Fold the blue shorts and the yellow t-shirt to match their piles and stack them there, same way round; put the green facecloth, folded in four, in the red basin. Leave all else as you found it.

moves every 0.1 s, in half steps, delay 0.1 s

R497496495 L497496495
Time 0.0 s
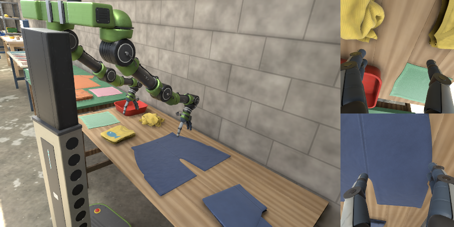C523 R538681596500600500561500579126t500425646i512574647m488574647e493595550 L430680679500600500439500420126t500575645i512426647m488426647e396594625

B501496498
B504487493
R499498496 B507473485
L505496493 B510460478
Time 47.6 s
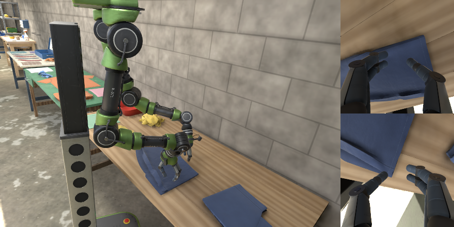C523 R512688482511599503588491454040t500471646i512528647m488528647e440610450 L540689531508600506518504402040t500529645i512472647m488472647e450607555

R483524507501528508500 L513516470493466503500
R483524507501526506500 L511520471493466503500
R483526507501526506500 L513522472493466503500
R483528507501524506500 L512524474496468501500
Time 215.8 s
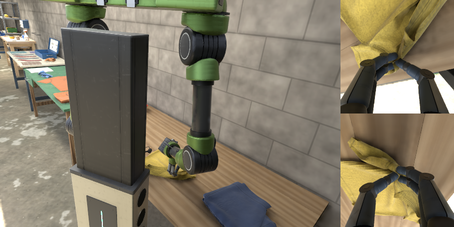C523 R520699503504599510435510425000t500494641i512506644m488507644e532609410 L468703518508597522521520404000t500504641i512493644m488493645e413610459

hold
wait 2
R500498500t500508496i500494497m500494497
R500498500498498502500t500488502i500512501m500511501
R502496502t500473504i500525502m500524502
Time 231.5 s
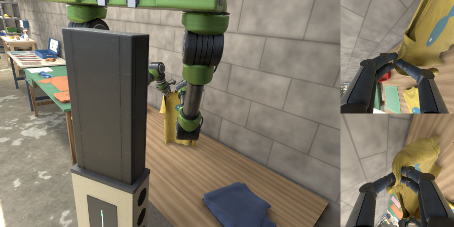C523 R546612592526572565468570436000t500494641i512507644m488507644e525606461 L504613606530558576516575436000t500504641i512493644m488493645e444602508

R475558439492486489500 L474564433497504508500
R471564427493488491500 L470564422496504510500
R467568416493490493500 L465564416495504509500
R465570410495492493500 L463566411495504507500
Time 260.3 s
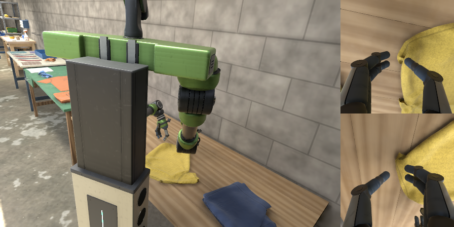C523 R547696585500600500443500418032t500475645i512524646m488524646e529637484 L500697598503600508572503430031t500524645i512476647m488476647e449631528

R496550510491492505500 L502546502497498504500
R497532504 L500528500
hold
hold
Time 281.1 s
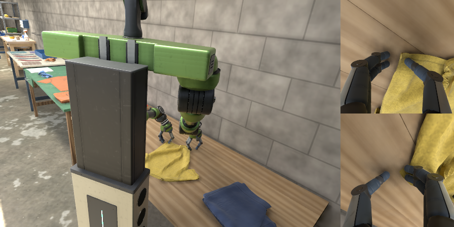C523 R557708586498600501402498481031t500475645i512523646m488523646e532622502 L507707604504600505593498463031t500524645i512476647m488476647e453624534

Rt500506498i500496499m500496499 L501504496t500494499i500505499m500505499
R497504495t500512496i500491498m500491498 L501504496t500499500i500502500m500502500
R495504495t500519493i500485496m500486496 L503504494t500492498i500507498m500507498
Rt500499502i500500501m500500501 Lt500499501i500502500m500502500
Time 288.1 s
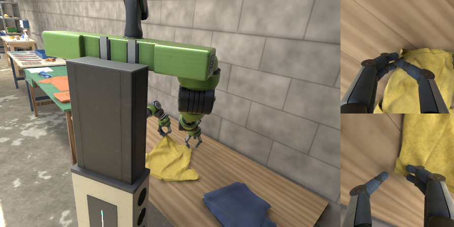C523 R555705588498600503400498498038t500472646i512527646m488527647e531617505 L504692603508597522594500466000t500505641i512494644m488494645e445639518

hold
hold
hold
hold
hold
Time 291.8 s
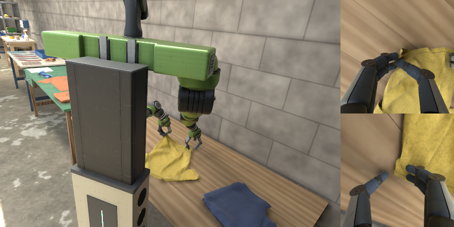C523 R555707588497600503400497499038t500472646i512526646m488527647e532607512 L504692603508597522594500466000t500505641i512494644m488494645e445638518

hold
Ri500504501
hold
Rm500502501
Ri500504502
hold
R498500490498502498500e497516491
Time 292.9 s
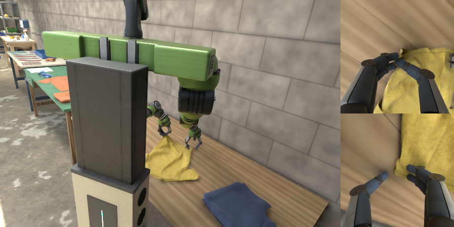C523 R555706588497600502400497503040t500472646i512529648m488528647e532612509 L504692603508597522594500466000t500505641i512494644m488494645e445639518

R497480491i500500499m500499500e499522482
Ri500497499e499504494
hold
Rm500499500
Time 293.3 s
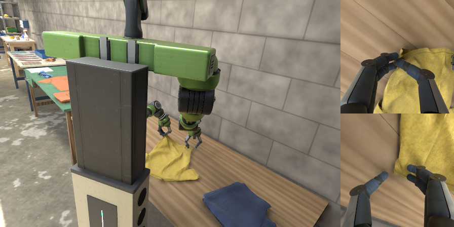C523 R555704587498600503400497503039t500472646i512528647m488528647e531618505 L504692603508597522594500466000t500505641i512494644m488494645e445639518

R499498496
hold
R499496496
Re500510498 L500496498e501504504
Re501528492 Le503514505
Re500548486 Le501528504
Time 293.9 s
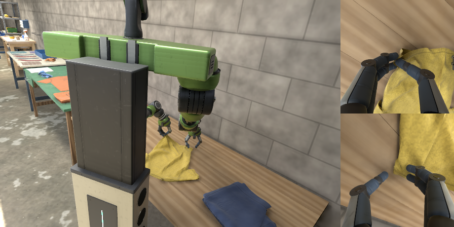C523 R554704587498600502400498503039t500472646i512528647m488527647e531618505 L504692603508597522594500466000t500505641i512494644m488494645e445639518

R501496496e500558486 Le503534507
Re500562486 Le503540507
Re500558490 Le503540509
R501498496e501552492 L498498498e503538509
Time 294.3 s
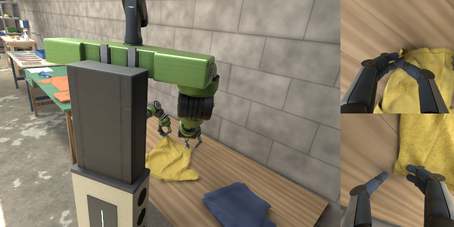C523 R554704587498600503400497503038t500472646i512528647m488527647e531627502 L504692603508597522594500466000t500505641i512494644m488494645e445644518

R501500496e501542496 Le503532509
Re502526500 L498500498
hold
hold
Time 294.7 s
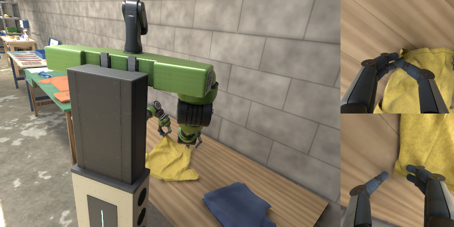C523 R555704587498600503400497503038t500472646i512528647m488527647e531635500 L504692603508597522594500466000t500505641i512494644m488494645e445650519

hold
hold
R500504498500508500500
R500508500500514498500
R502510500501522496500 L500498498
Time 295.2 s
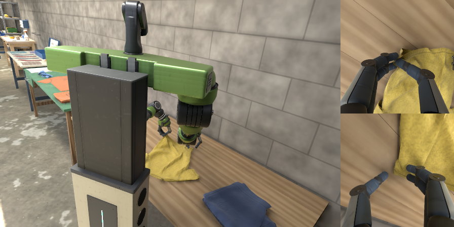C523 R555704587498600503400497505038t500472646i512528647m488527647e531636500 L504692603508597522594500466000t500505641i512494644m488494645e445650519

R502512500501522496500
R502508498501518496500
hold
hold
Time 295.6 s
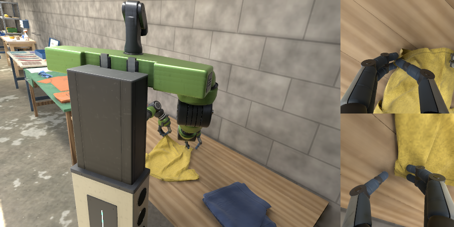C523 R555706588500600503401499515038t500472646i512528647m488527647e531632504 L504692603508597522594500466000t500505641i512494644m488494645e445650519

hold
R499498496
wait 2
R499502496
R501504496
R501506496
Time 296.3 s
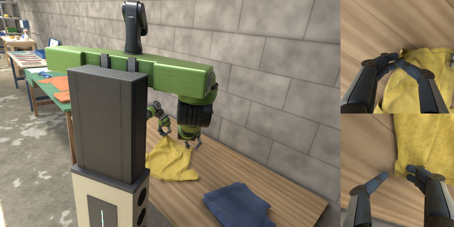C523 R555706587500600503401500517038t500472646i512527647m488527647e531631504 L504692603508597522594500466000t500505641i512494644m488494645e445650519

R500506498
R500506498
hold
hold
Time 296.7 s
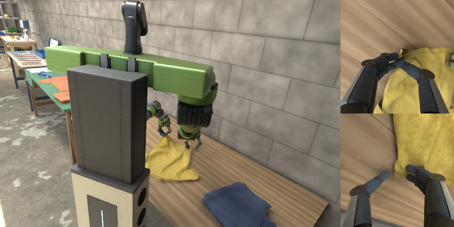C523 R555707587500600503401500517038t500472646i512527647m488527647e531631505 L504692603508597522594500466000t500505641i512494644m488494645e445650519

R501504496t500501500i500499500m500499500
R499504496t500505499i500497499m500496499
Rt500503500i500497500m500497500
R497504495t500506498i500495499m500495499
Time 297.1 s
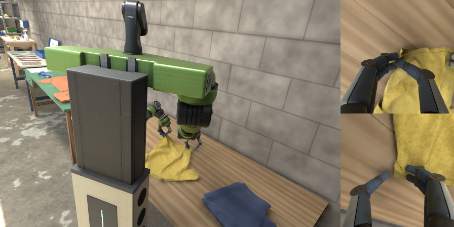C523 R555707588500600503401499517034t500474645i512526646m488525646e531630505 L504692603508597522594500466000t500505641i512494644m488494645e445650519

R497504495t500502500i500498501m500498500
R495504495t500504499i500498500m500497499
R494504497t500510497i500494499m500493498
Rt500500501i500501501m500500501
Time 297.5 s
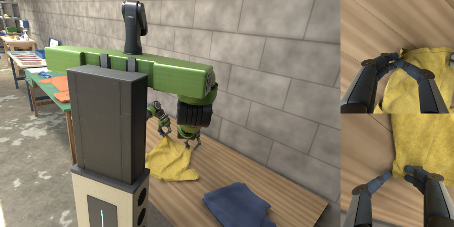C523 R554707588500600503401499517027t500478644i512522646m488522646e530630505 L504692603508597522594500466000t500505641i512494644m488494645e445650519

R494502497t500506498i500495499m500495499
Rt500514495i500487497m500488497
R494504497t500525488i500480493m500480493
R494504497i500482494m500482494
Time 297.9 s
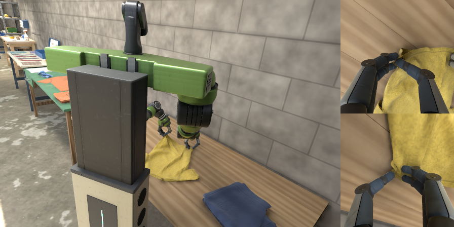C523 R553708588500600503401500517007t500490641i512514644m488514644e530630505 L504692603508597522594500466000t500505641i512494644m488494645e445650519

R494502497t500512494i500488496m500488496
R494502497t500505500i500492499m500495500
R495502495t500502502i500494500m500498501
R494504497t500501501i500495499
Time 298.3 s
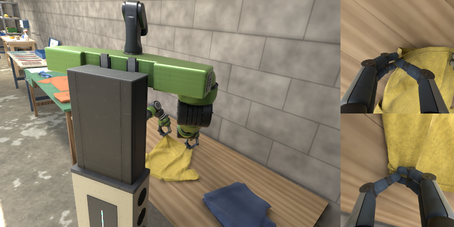C523 R553708588500600503401500517000t500498638i512508643m488505642e530630505 L504692603508597522594500466000t500505641i512494644m488494645e445650519

R494504497t500501501i500496499
R494506497t500500501i500498500m500500501
R494504497t500501501m500500501
R495504495t500504500i500497500m500498500
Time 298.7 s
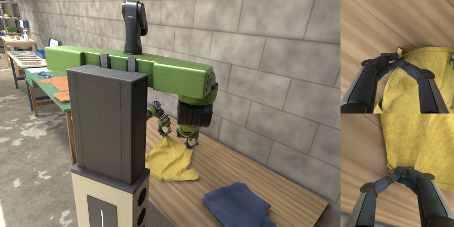C523 R552708588500600503401500517000t500496640i512506643m488504643e529629506 L504692603508597522594500466000t500505641i512494644m488494645e445650519

Rt500506498i500495499m500496499
Rt500509496i500493497m500493497
Rt500512494i500490496m500491496
Rt500517490i500486493m500487493
Rm500486493
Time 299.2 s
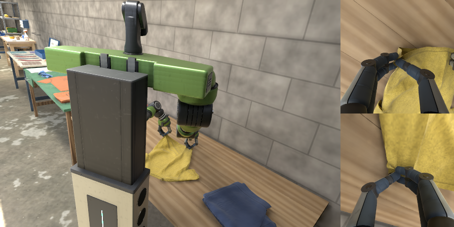C523 R552708588500600503401500517000t500499640i512504643m488503643e529629506 L504692603508597522594500466000t500505641i512494644m488494645e445650519

Ri500486493
Rt500515491
R501506494
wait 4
R503496492
R505486491500498500500
R508484489
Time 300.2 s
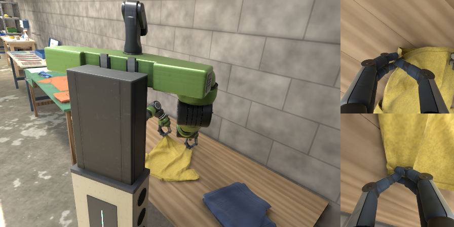C523 R551708588500600503401500517000t500500640i512503643m488503643e529629506 L504692603508597522594500466000t500505641i512494644m488494645e445650519

R510484485500496498500m500486493
R510492485500496498500i500486493
R511502483500494498500
R510504487t500515491
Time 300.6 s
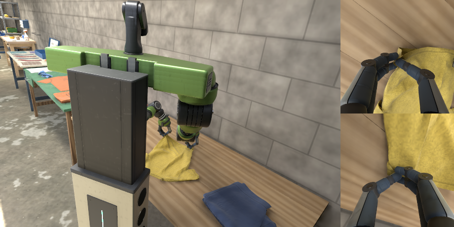C523 R553706587501600503401500515000t500501639i512503643m488503643e529633503 L504692603508597522594500466000t500505641i512494644m488494645e445650519

Ri500486493
hold
Rm500486493
Ri500485493
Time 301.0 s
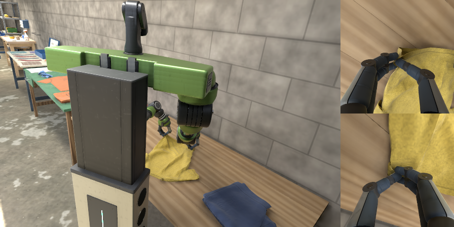C523 R554707586501600503401501513000t500501640i512503643m488503643e530635501 L504692603508597522594500466000t500505641i512494644m488494645e445650519

hold
Rm500485492
Rt500516490
R500500500
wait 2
Ri500485492
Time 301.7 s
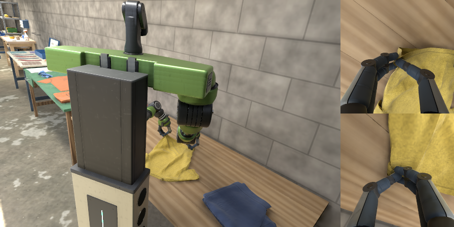C523 R554707586501600503401501513000t500501640i512502644m488502643e530635501 L504692603508597522594500466000t500505641i512494644m488494645e445650519

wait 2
R498500498
R500502498
R500504498
R500506498
R501508496
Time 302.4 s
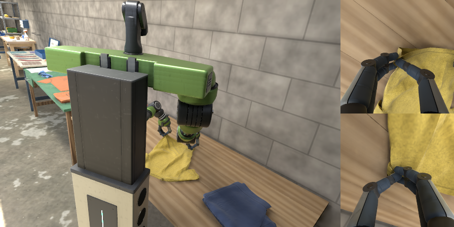C523 R554708586501600503401501513000t500501640i512502644m488502643e530634502 L504692603508597522594500466000t500505641i512494644m488494645e445650519

R501508496
hold
R501506496
hold
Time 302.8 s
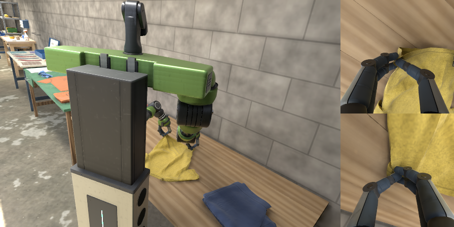C523 R554708586501600503401501513000t500501640i512502643m488502643e530634502 L504692603508597522594500466000t500505641i512494644m488494645e445650519

R501504496
R503504496500498500500
R507504495500496500500
R513504496500494500500
R517504495500492500500
R521504495500490500500
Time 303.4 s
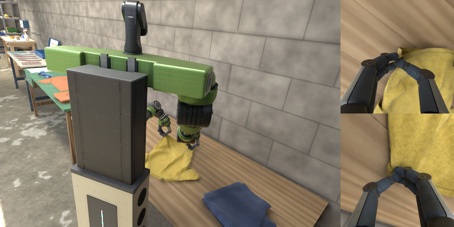C523 R555708586501600503401501511000t500501640i512502643m488502643e530634502 L504692603508597522594499466000t500505641i512494644m488494645e445650519

R521504495502490500500
R523504495502490498500
R523504495500490498500
R523504495500490498500
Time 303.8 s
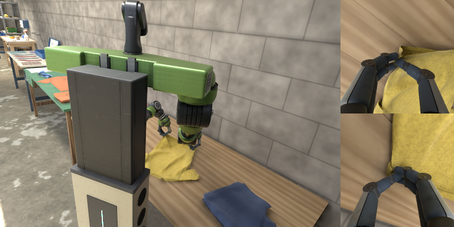C523 R557708586501600504400501506000t500501640i512502643m488502643e531636500 L504692603508597522594499466000t500505641i512494644m488494645e445650519

R521504495500490500500
R521504495500490500500
R521504493500490500500
R523504494500490498500
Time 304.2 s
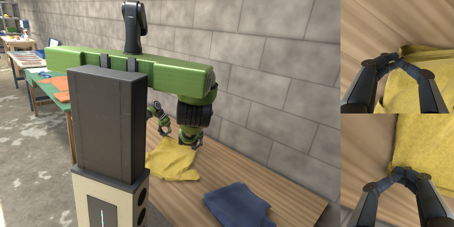C523 R560708586501600504400501501000t500501640i512502643m488502643e533637499 L504692603508597522594499466000t500505641i512494644m488494645e445650519

R523504495500492498500
R523504495500492498500
R521504495500492500500
R517504495500492500500
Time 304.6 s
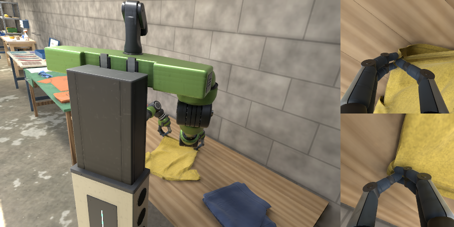C523 R563708586502600505400502496000t500501640i512502643m488502643e534638498 L504692603508597522594499466000t500505641i512494644m488494645e445650519

R513504494
R509504495
hold
hold
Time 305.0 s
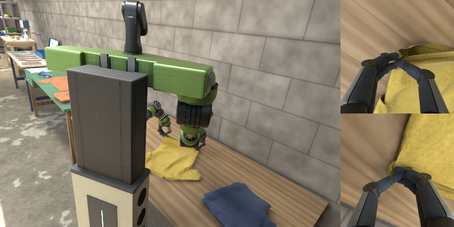C523 R565708586501600505400502493000t500501640i512502643m488502643e535638498 L504692603508597522594499466000t500505641i512494644m488495644e445650519

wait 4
Ri500486492
R503504494502500500500t500510494i500491495m500490495
R503504494501504504500t500497501i500501500m500501500
R503502494503508509500t500485505i500511503m500511503
R501500494504512511500t500486505i500510503m500510503
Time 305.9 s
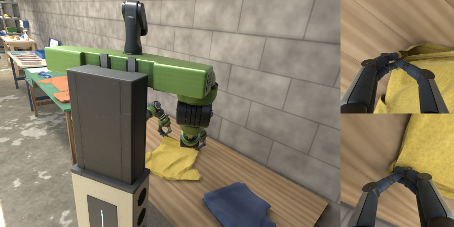C523 R566708586501600505400501494000t500499640i512503644m488503644e535638497 L504692603508597522594499466000t500505641i512494644m488495644e445650519

R499500494506514515500t500481505i500515503m500515503
R499500494506514515500t500484505i500513503m500513503
R499500494505516517500t500482504i500514503m500515503
R499500492503516517500t500483503i500512502m500513502
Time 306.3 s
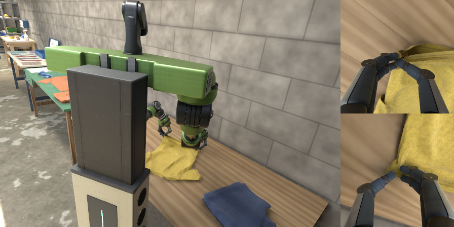C523 R565707586494599509400494500012t500486644i512515646m488515646e536639497 L504692603508597522594499466000t500505641i512494644m488495644e445650519

R499500492503516519500t500483503i500511502m500510501
R499500492503516519500i500508501
R501500492503516519500t500492501i500503500m500502499
R501500492503516519500t500507498i500491497m500491497
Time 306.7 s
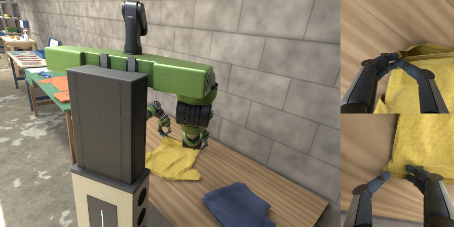C523 R565706586486598512401485508033t500476646i512526648m488526648e538639496 L504692603508597522594499466000t500505641i512494644m488495644e445650519

R501500492501514516500t500518494i500482495m500483495
R499500494502512512500t500527488i500476491m500477492
Rt500522489i500481492m500481493
R498496498501504504500t500510496i500490497m500490497
